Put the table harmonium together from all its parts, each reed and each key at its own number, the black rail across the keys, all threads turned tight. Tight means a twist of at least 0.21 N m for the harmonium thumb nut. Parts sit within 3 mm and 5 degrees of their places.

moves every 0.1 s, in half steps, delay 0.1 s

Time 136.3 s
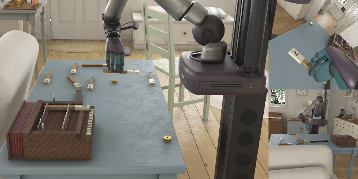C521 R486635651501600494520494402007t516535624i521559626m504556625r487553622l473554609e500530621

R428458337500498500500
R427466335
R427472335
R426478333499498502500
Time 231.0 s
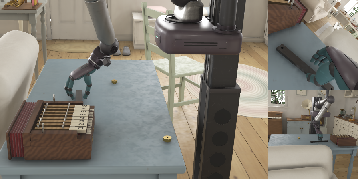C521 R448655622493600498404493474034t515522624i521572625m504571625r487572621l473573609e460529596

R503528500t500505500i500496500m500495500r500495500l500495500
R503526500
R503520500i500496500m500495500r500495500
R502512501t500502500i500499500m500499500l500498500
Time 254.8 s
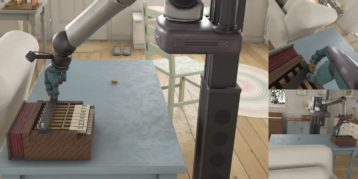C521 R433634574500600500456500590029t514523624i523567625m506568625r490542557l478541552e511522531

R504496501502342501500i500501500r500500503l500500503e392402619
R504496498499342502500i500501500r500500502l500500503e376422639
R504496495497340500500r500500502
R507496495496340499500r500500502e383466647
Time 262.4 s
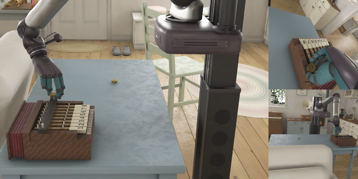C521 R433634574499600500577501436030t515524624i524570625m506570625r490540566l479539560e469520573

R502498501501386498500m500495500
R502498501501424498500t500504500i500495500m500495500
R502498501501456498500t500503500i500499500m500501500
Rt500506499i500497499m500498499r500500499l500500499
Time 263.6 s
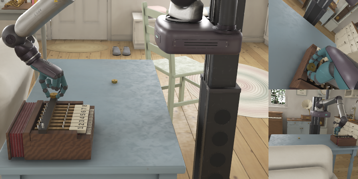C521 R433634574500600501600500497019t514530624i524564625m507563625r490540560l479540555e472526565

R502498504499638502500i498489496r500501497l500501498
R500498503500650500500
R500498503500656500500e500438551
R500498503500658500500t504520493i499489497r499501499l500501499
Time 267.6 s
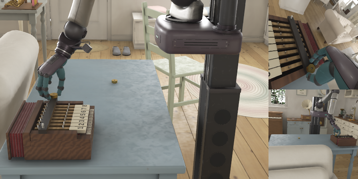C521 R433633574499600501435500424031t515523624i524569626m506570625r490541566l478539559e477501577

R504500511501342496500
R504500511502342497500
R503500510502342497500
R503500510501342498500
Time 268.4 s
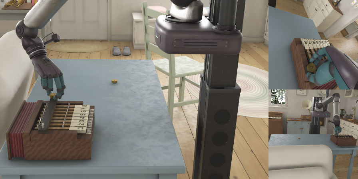C521 R433634574499600500581501441030t515524624i524569626m506570625r490541566l478539559e469519574

R500498503501396498500i500494500m500496500e521540435
R500498503501434498500t500504500m500496500
Rt500505499i499497499m500499500
Rt500513496i499493498m500495498r500500498l501501498
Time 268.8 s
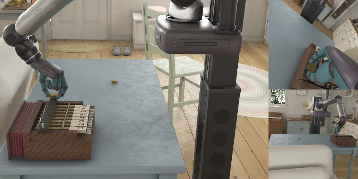C521 R433634575500600500600500499022t516528625i524565626m506565625r490541566l478539559e472525565

Rt501521493i498489496m500492496r500500497
Rt501521493i498488496m500491496l501501497
Rt501521493i498487496m500490496r500500497
R502498501500506500500r500500497l500500498
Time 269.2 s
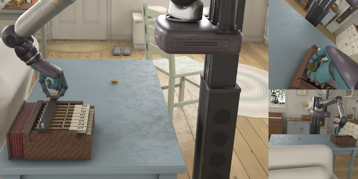C521 R433634575500600500600500505019t516530624i523564625m506565625r490541563l479540557e472526564

R502498501500526500500l500500498
R502498501500552500500r500500497l500500498
R502498501499590502500
R502498501499620502500r500501497l500501498
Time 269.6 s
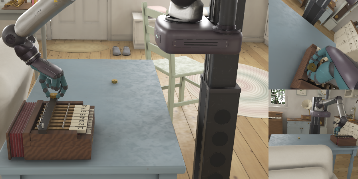C521 R433634575500600501600500499019t515530624i524563625m507565625r490541561l479540555e472526565

R502498501499642502500
R502498501499652502500
R502498501500656500500i498489497r500501498l500501498
R500498500500656500500
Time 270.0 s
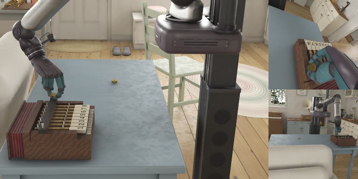C521 R433634575500600501582500442019t515530624i524563625m507565625r490541558l478541553e470521572

R499498502499656502500
R499498502499656502500t502520494i499490497m499491497r499501499
R499498502499658502500t501519494
R499498502499656502500i498491497m499492497
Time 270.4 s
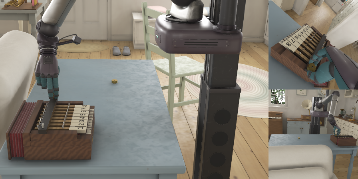C521 R433634575500600500504500400019t516529624i524563626m507564624r490542556l478542551e472510577

R500498503500654500500t500518494i498492497m500494498e544450474
R502500504502652501500t500517495i498493498m500495498e559470426
R502498504503654500500t500517495i499494498m500496498e578492380
R502498504502654501500
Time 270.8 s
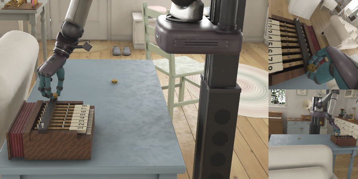C521 R433634574500600500430500429019t516528624i524562625m506563624r490543556l478542551e478502574

R502498504502656501500
R502498507503656502500
R503498505503658502500t501519494
R502498504502658501500e644606341
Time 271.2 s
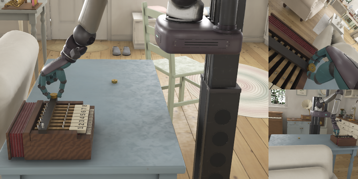C521 R433634574501600500400501492019t515528624i524562625m506563624r490543556l478542551e492504553

R503498500500658503500e627626366
R501498498500656503500
R501498498503656502500t501520494i498492498m500495499
R501498498503652502500t501516495i498494498m500496499
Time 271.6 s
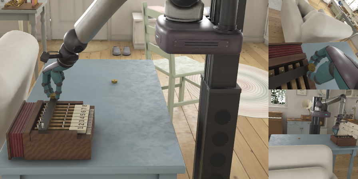C521 R433634575501600499434501575019t515528624i525562625m506563624r490543556l478542551e510519533

R501498498504632501500t501505499i500498500m500498500
R502498501503602500500t501499500i500502500m500501499
R502498501503546500500t502497500i500504500m500503499
R502498501501488498500t502496500i500505500m500504500
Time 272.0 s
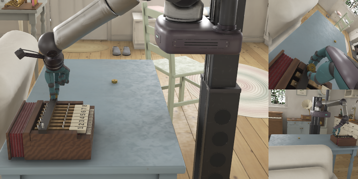C521 R433634575499600500501500600021t514527624i525563625m506564625r490543556l478542551e508533530

R502498501501430498500m500503500
R502498501501386498500t500498500i500504500r500499502l500499501
R503498502500360500500m500501501r500498506l501497503
R503498502500348500500i499502500m500501501r500499504l500499504
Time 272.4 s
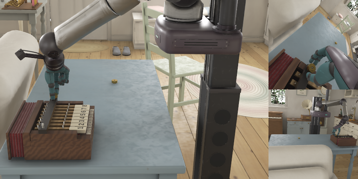C521 R433634575500600500491500600029t516524624i525567625m506568624r490543556l478542551e510530529

R505498504502344501500m500501501r501497504l500499503
R503498502502342501500r500499505l500501504
R503496500502342501500m500501500l501499504e375386641
R502496497499340502500r500501503l501499504e362408664
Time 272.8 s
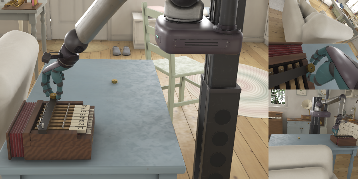C521 R433634576501600501418501557031t515523624i524570625m506569625r490539562l478540555e507514536

R502494494496342502500r500500502
R503494492494344501500r500500501
R505494494494346501500e400478658
R502494497496348499500e419498630
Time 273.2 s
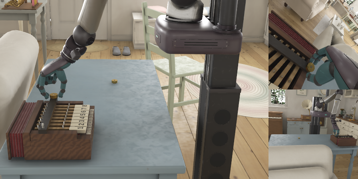C521 R433634575501600502402501479031t515523624i524570625m506570625r490540566l479539559e487502560

R504496501496346499500
R505498504498344499500e446536564
R505500509500342497500t499501500
R504500511500342497500
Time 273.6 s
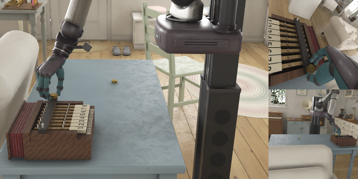C521 R432634574499600500446500416032t516522624i524570625m506570625r490540566l479539559e476503577

R504502511502342497500t499502500
R504502511502342497500
R503500510502342497500
R502500507501342498500
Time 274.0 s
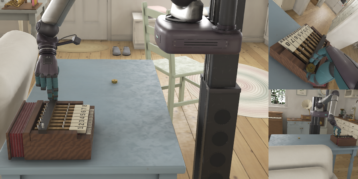C521 R433634574499600500515500401031t515524624i524570625m506570625r490540566l479539559e471512578

R501498506501344498500
R501498506501346498500t500504500i500497500m500497500
R500498503501362498500t500505500i500495500m500496500
R502498501501386498500t500505500i500495500m500496500
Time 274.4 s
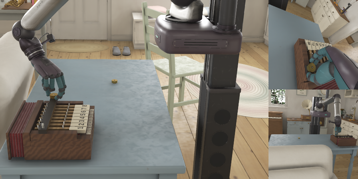C521 R433634575499600500588501453029t515525624i524569625m506569625r490540566l479539559e470522572

R500498500501422498500t500504500i500495500m500495500e519526454
Rt500503499i500498499m500499499
Rt501512496i499496498m500496498r500501498l500500498
Rt501519493i499492497m500492496r500500497
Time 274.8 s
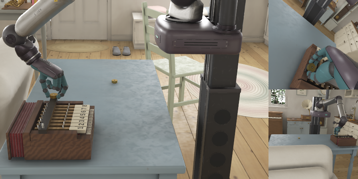C521 R433634575500600500600500502021t516529625i524565626m506566625r490540566l479539559e472526564

Rt500514496i499493499m500493498r500500497l501500497
R503498502i499493498r500500497
R503498502500502500500r500500497l501501497
R503498502500518500500r500500497
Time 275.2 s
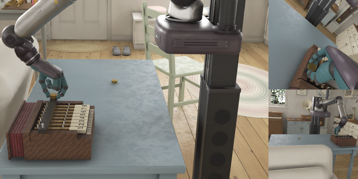C521 R433634574500600500600500504019t516531624i524564625m507566625r490540562l479539556e472527564

R502498501500542500500
R502498504499580502500r500501497l500500498
R502498501499612502500
R502498504499638502500
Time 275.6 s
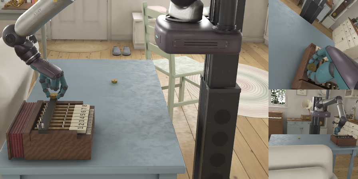C521 R433634575500600501599500488019t515530624i524564625m507566625r490540559l479540554e471526566

R500498503500650500500i499494499m499493497r500501498l500501498
R500498503500656500500
R500498503500656500500
R500498503499656502500t500514496r499501499l500501499
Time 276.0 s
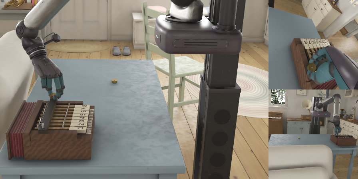C521 R433634575500600501565500424019t515530624i524564625m506566625r490541557l479541551e470519573

R500498503499656502500
R499498502499656502500t500515495r499502499
R499498502499656502500t500518494i498493497m500492497
R499498502502656501500t500520493i498492497m500491497r500501500
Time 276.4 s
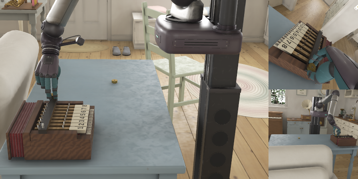C521 R433634575500600500489500401019t515530624i524564625m506565624r490543556l478542551e473509577

R502498504502654501500t500522492i498492497e552462444
R502498504502652501500e572484394
R502498504502654501500m500493497e589504359
R502496504502654501500
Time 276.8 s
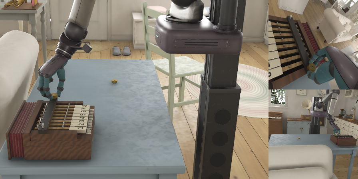C521 R433634574501600500420501440019t515530624i524563624m506564624r490543556l478542551e479502572

R501496506502656501500
R501498506500656503500
R502498504500658503500
R502496501500658503500e635624357
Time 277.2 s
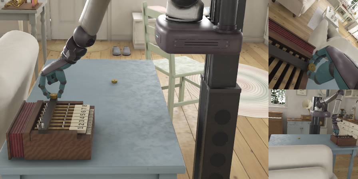C521 R433634575501600500401501516019t516530624i524563625m506564624r490543556l478542551e495505549

R501496498500656503500
R501496498503656502500
R500496500504654501500t498520494i499493499m500494498
R500496500504640501500t500509498i500497499m500497499
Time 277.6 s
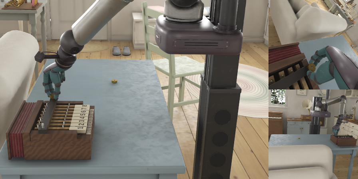C521 R433634575500600499445501584019t516529624i524563624m506564624r490543556l478542551e512523531

R502496501503616500500t501499500i500501500m500500499
R502496501503564500500t502498500i500503500m500502500
R502496501503506500500t502497500i500505500m500503500
R500498500501444498500m500503500
